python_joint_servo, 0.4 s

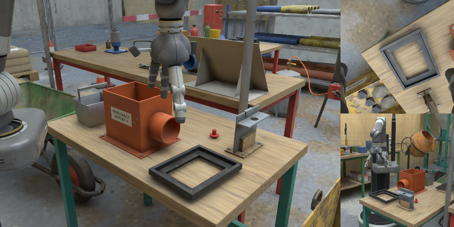R joints 18 10 1 102 -23 81 -130, 525 -143 279, 0 0 -100, 0 100 0, 152, tips 0 -93 176, 30 124 157, 0 90 178, -30 124 157. Torso joints 644. Base. Camera 353 -878 545, 21 91 -37, 97 -23 -1
arm.servo_j([0.312, 0.177, 0.015, 1.772, -0.405, 1.409, -2.269])
arm.gripper.move(0.152)
arm.move_thumb(0.000, -0.093, 0.176)
arm.move_index(0.030, 0.124, 0.157)
arm.move_middle(0.000, 0.090, 0.178)
arm.move_ring(-0.030, 0.124, 0.157)
torso.move(0.644)
base.move(0.000, 0.000, 0.000)

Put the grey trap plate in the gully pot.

arm.servo_j([0.312, 0.172, 0.015, 1.776, -0.405, 1.410, -2.269])
arm.move_thumb(0.000, -0.092, 0.176)
base.move(0.082, -0.001, -0.035)
